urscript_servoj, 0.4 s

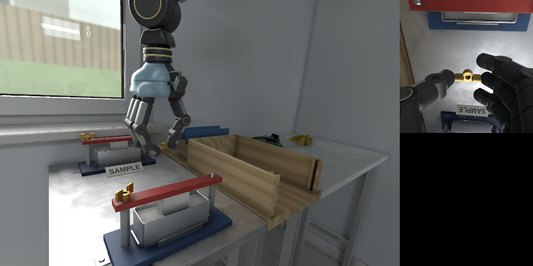R joints 8 36 15 111 -22 36 -46, 671 22 1019, -1 -7 -100, 37 93 -7, 38, tips 0 -29 176, 30 23 177, 0 32 179, -30 23 177. Torso joints 632. Camera 345 354 1147, 53 -82 -21, -83 -56 7
servoj([0.1362, 0.6278, 0.2578, 1.9425, -0.3801, 0.6328, -0.8055])
rq_move(192)
set_thumb([0.000, -0.029, 0.176])
set_index([0.030, 0.023, 0.177])
set_middle([0.000, 0.032, 0.179])
set_ring([-0.030, 0.023, 0.177])
set_torso([0.632])

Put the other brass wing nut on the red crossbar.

servoj([0.1082, 0.5051, 0.1417, 2.1819, -0.2654, 0.5115, -0.4750])
rq_move(217)
set_thumb([0.000, -0.028, 0.175])
set_index([0.030, 0.026, 0.178])
set_middle([0.000, 0.024, 0.177])
set_ring([-0.030, 0.025, 0.178])
